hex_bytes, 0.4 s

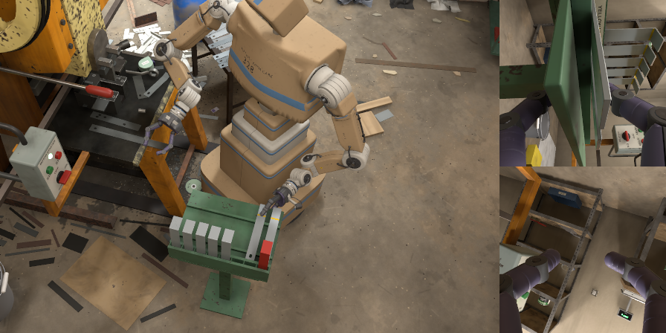R -289 1549 1121, -56 42 -72, 83 33 -45, 42, tips 0 -30 146, 0 29 146. L 131 1651 893, -65 0 -76, 0 -100 0, 31, tips 0 24 146, 0 -24 147. Base. Camera 1655, 4 83 56, 100 -5 0

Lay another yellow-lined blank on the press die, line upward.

800800800800800800A9680080080080080080081A74282E80781A7FFD31800800800800800800800800800
